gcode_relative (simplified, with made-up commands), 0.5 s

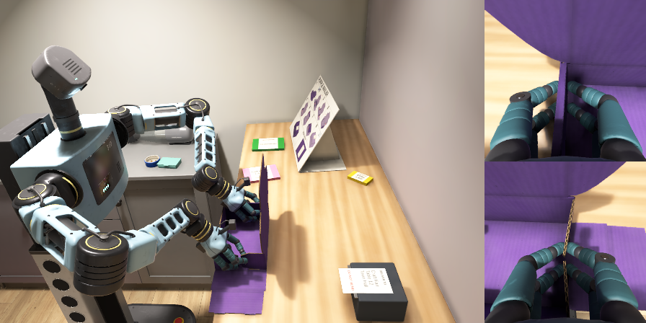R 496 -117 880, 60 3 -80, 5 -100 0, 0, tips 19 -5 130, 19 7 130, -19 6 130, -19 -6 130. L 538 97 880, 71 7 -70, 5 -100 -5, 6, tips 19 10 128, 19 -12 130, -19 -13 130, -19 10 128. Base. Camera 643 -847 1643, -13 85 -51, 99 9 -9

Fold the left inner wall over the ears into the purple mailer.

T1 G91 G1 X0.0 Y0.6 Z-2.3 A0.2 B-1.8 C-0.1 S0.0
T2 G91 G1 X-0.1 Y-0.6 Z5.2 A-0.8 B1.3 C-0.7 S0.5
T2 M100 (index) 0.0 -1.2 0.2
T2 M100 (middle) 0.0 -1.5 1.0
T2 M100 (ring) 0.0 0.5 -1.0
